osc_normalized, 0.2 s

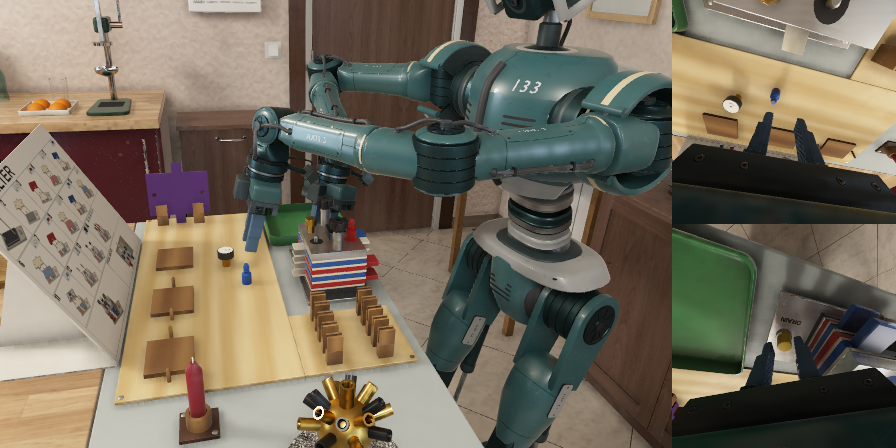R 375 -188 36, 24 8 -97, -31 95 0, 28. L 546 -104 98, 23 -5 -97, 19 98 0, 31. Base. Camera 785 733 522, -40 -82 -41, -90 43 2

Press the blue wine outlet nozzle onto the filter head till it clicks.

[0.008, -0.007, 0.136, 0.001, 0.000, 0.020, 0.49, 0.010, -0.096, -0.172, 0.000, 0.000, 0.000, 0.44, 0.000, 0.000, 0.000]
